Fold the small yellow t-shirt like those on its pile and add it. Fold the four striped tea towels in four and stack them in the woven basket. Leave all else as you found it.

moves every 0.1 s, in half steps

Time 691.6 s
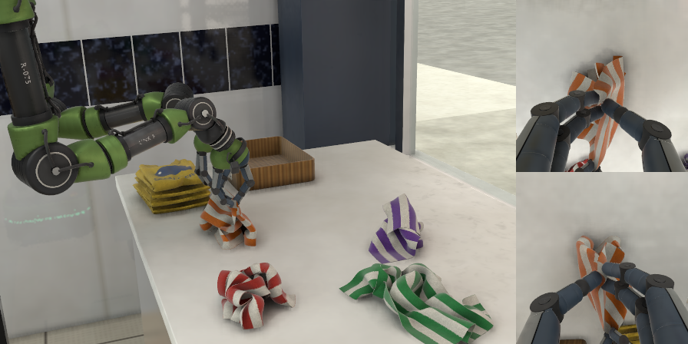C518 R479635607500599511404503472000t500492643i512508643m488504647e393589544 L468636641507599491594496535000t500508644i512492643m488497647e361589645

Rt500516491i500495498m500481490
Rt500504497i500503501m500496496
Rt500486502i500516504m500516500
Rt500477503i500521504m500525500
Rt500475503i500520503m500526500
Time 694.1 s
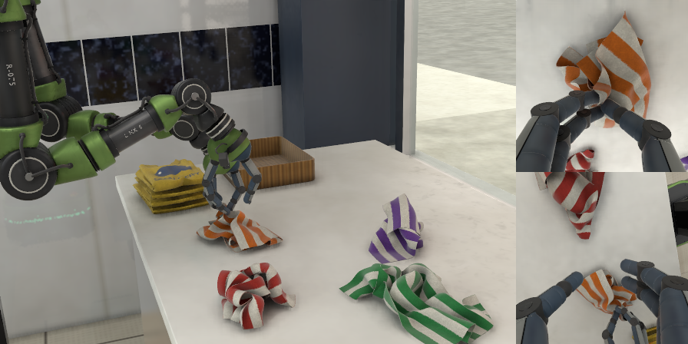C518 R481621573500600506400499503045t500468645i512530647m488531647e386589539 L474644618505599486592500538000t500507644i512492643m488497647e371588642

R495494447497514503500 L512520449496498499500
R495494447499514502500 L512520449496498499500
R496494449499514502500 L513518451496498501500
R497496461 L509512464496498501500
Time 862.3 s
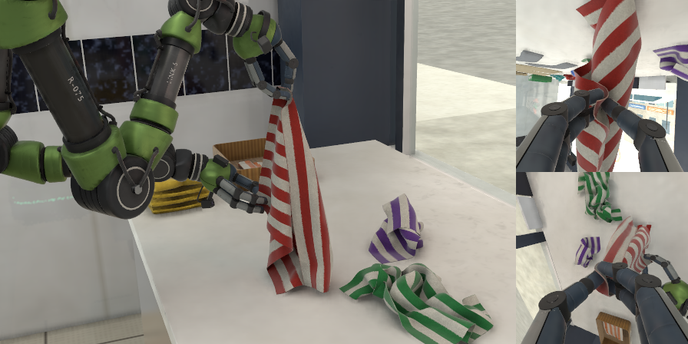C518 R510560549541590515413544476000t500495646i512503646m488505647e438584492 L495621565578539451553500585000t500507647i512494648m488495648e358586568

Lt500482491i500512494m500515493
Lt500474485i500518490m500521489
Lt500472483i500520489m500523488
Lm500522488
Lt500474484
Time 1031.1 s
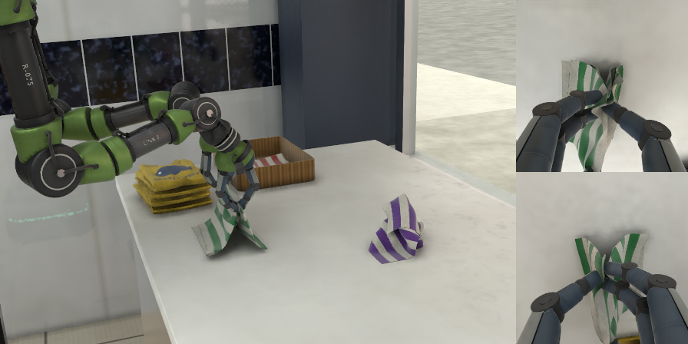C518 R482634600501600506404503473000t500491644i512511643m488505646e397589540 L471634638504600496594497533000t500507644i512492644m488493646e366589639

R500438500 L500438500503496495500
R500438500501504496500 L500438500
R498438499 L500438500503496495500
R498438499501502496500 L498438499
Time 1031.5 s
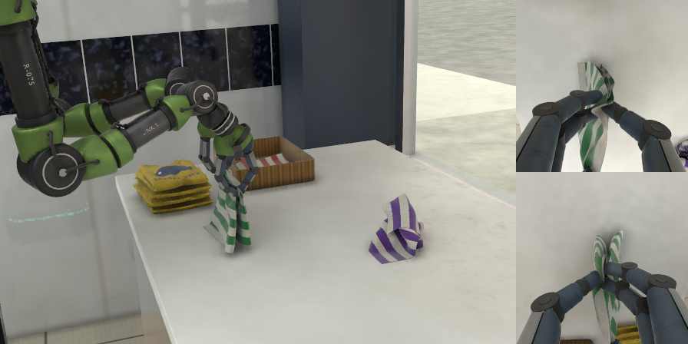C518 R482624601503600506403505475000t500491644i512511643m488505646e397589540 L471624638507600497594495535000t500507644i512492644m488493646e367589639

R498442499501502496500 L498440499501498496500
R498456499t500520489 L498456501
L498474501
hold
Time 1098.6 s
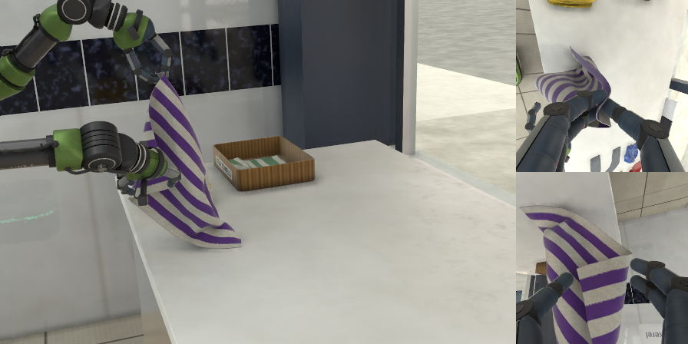C518 R436614581491561578401500489069t500456646i512542647m488542647e342567510 L443560610542590513588457517000t500507645i512498646m488495647e333565613

R501498512
R507498525
R510498535
R511498538
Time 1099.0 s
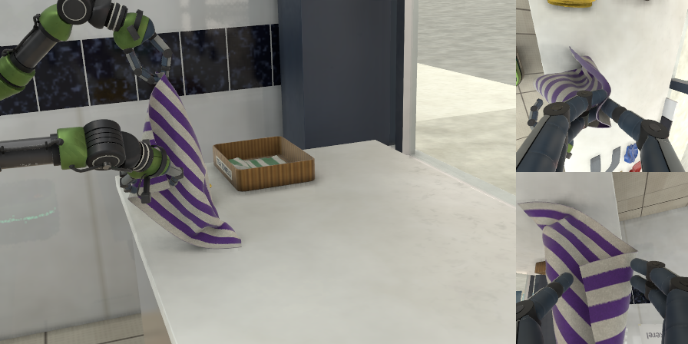C518 R437614584491562578401499489069t500456646i512542647m488542647e343567511 L443560610542590513588457517000t500507645i512498646m488495647e333565613

R505496540
R499496540
R492496540
R491496540501500498500
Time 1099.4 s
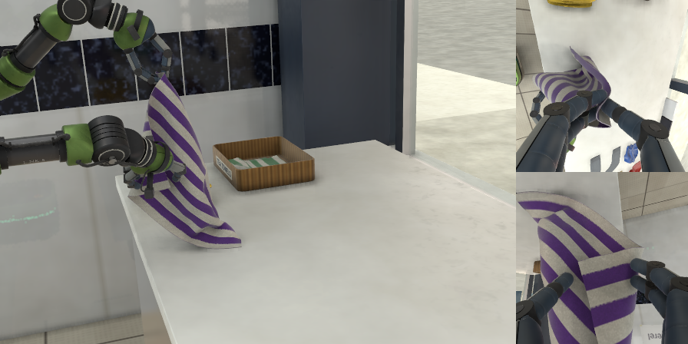C518 R438614590491562578401499489069t500456646i512542647m488542647e346567511 L443560610542590513588457517000t500507645i512498646m488495647e333565613

R489496541
R488498539
R489498528
hold
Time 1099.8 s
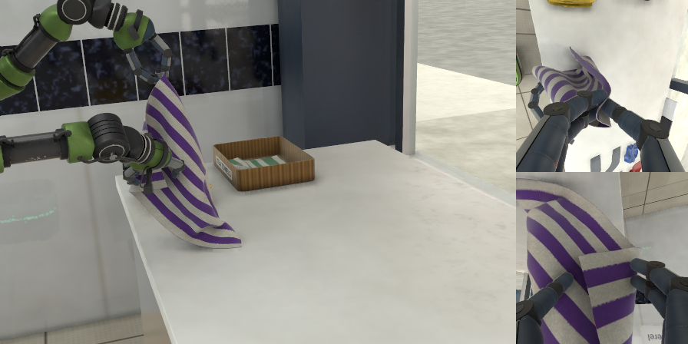C518 R436613596491561579401500489069t500456646i512542647m488542647e347567512 L443560610542590513588457517000t500507645i512498646m488495647e333565613

hold
hold
hold
hold
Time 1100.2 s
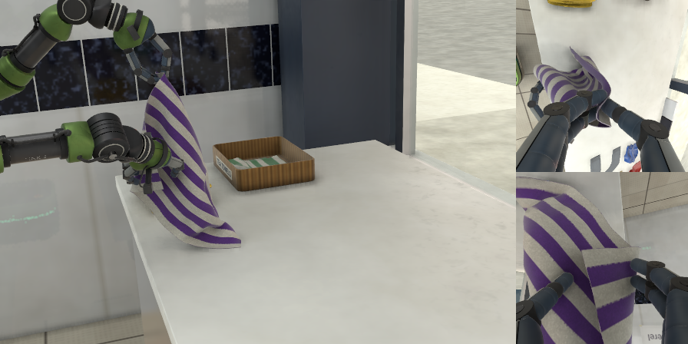C518 R436613596492561579401500489069t500456646i512542647m488542647e347567512 L443560610542590513588457517000t500507645i512498646m488495647e333565613

hold
hold
hold
hold
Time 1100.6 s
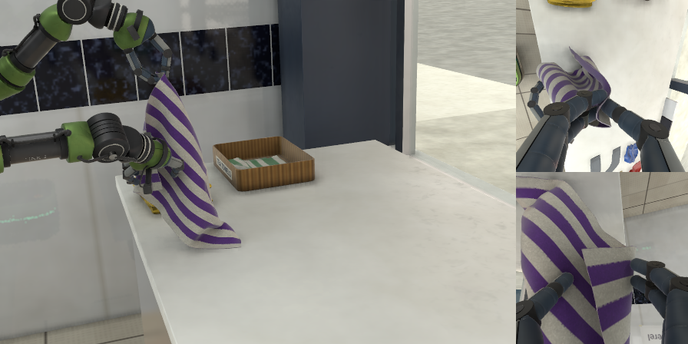C518 R436613596491561579401500489069t500456646i512542647m488542647e347567512 L443560610542590513588457517000t500507645i512498646m488495647e333565613

hold
hold
hold
hold
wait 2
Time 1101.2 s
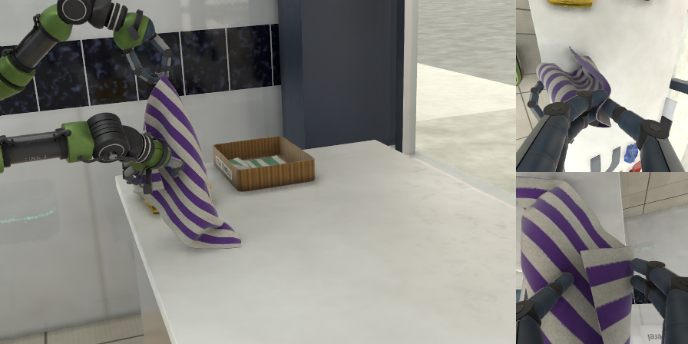C518 R436613596491561579401500489069t500456646i512542647m488542647e347567512 L443560610542590513588457517000t500507645i512498646m488495647e333565613

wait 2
R498500499498500501500t500503500i500497500m500497500
R496502499t500511500i500489500m500489500
R493502498t500512500i500488500m500488500
R491502498t500512500i500488500m500488500
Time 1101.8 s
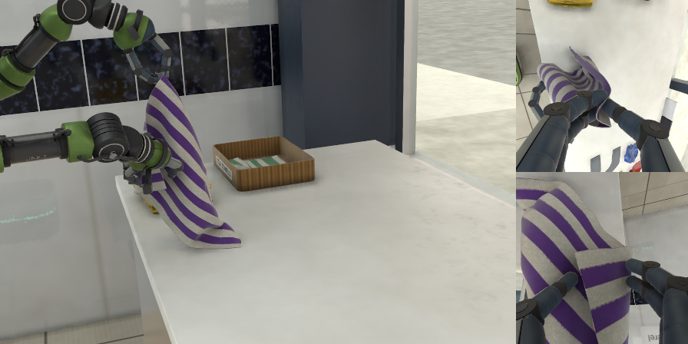C518 R436614596491562578401500489054t500464646i512535647m488535647e347567512 L443560610542590513588457517000t500507645i512498646m488495647e333565613

R489502499t500509500
R489502499t500510497i500492498m500492498
R489502499t500503500i500496500m500496500
R489500499t500505499i500495499m500495499
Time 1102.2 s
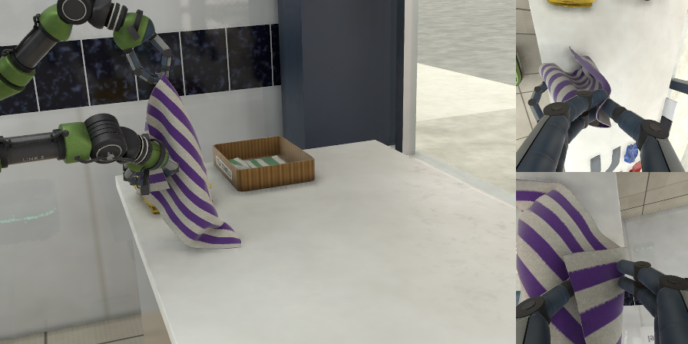C518 R435614596491562578401500489034t500475644i512526646m488526646e346567511 L443560610542590513588457517000t500507645i512498646m488495647e333565613

R489500499t500512497i500490498m500490498
R489502499t500520493i500485495m500485495
R489502499t500498501i500501501m500501501
R489502499t500498502i500500501m500500501
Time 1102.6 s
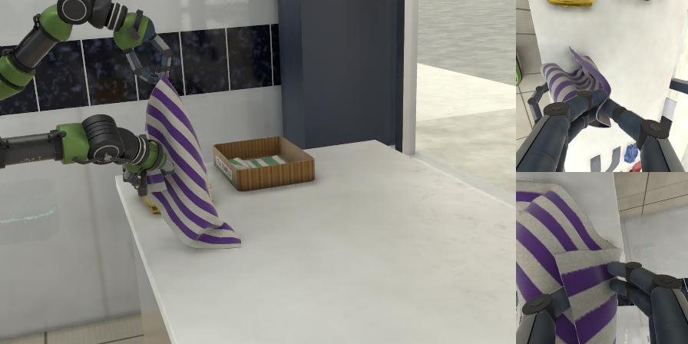C518 R433615596491562578401500489010t500488641i512515644m488515644e345567511 L443560610542590513588457517000t500507645i512498646m488495647e333565613

R491502498t500488505i500508503m500508503
R491500498i500505501
R494500500t500495501m500504501
hold
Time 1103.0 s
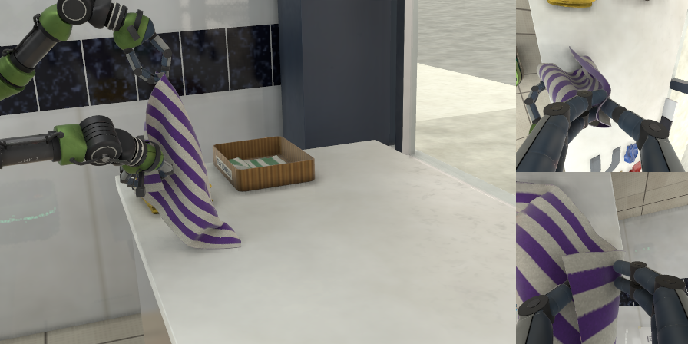C518 R432615596491562578401500489029t500477646i512523646m488522646e344567510 L443560610542590513588457517000t500507645i512498646m488495647e333565613

hold
hold
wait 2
R501498498t500503500i500497500m500497500
R507498494t500505500i500495500m500495500
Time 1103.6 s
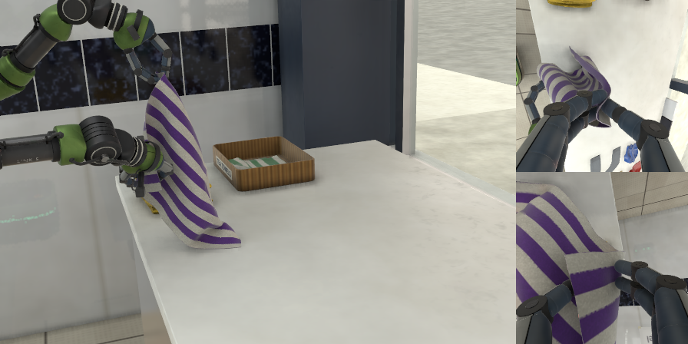C518 R432615596491562578401500489030t500476645i512523646m488523647e344567510 L443560610542590513588457517000t500507645i512498646m488495647e333565613

R510498491m500495500
R512498490t500505500i500495500m500495500
R512500490t500505500i500495500m500495500
R512500490t500505500m500495500
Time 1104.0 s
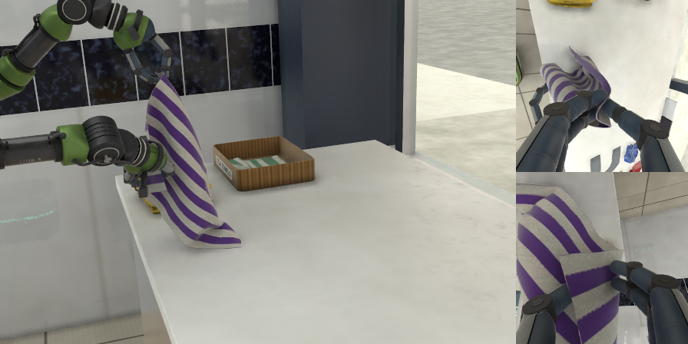C518 R434615594491562578401500489018t500482645i512517646m488517647e345567511 L443560610542590513588457517000t500507645i512498646m488495647e333565613

R512500490t500505500i500495500m500495500
R512498490t500505500i500495500m500495500
R509498495t500505500i500495500m500495500
R508498498t500505500i500495500m500495500
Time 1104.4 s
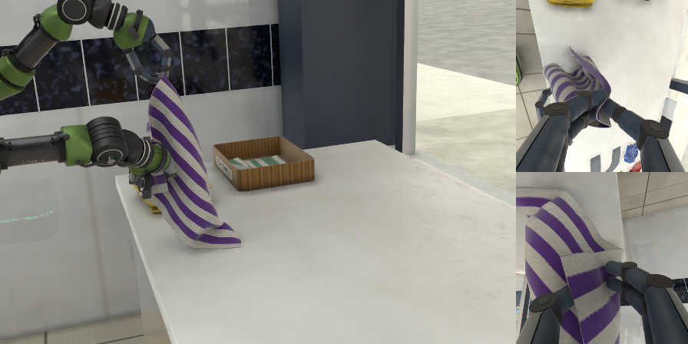C518 R436615593491562578401500489006t500488645i512512647m488511647e346567511 L443560610542590513588457517000t500507645i512498646m488495647e333565613

R506498500t500505500i500495500m500495500
R506498500t500505500i500495500m500494500
Rt500505500i500495500m500494500
Rt500506499i500494499m500493499
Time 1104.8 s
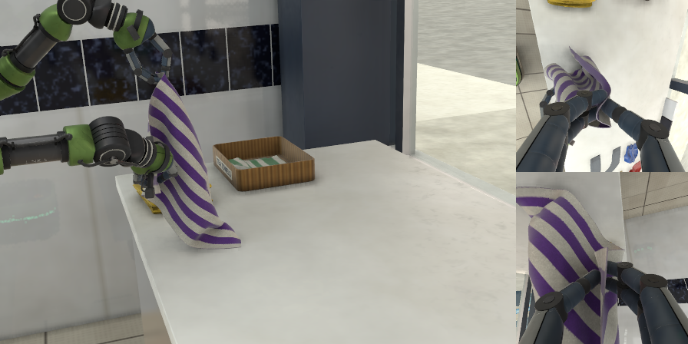C518 R438615593491562578401500489000t500491646i512509647m488508648e347567512 L443560610542590513588457517000t500507645i512498646m488495647e333565613

Rt500502499i500493499m500492499
Ri500492499m500495498
Rt500505498i500497499m500495498
Rt500515493i500491495m500489494
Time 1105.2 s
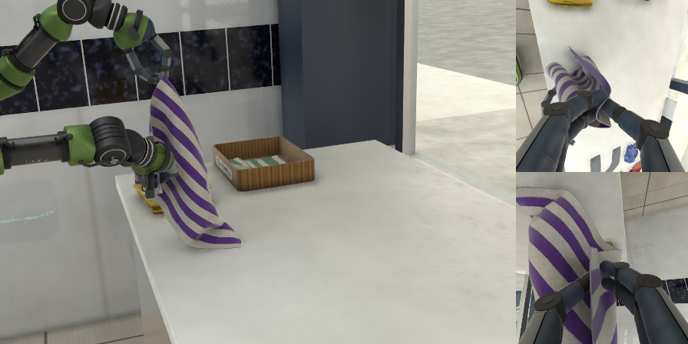C518 R438615593491562578401500489000t500489647i512506648m488506648e347567512 L443560610542590513588457517000t500507645i512498646m488495647e333565613

Rt500524488i500485491m500482491
Rt500529483i500479488m500477487
Rt500528484
hold
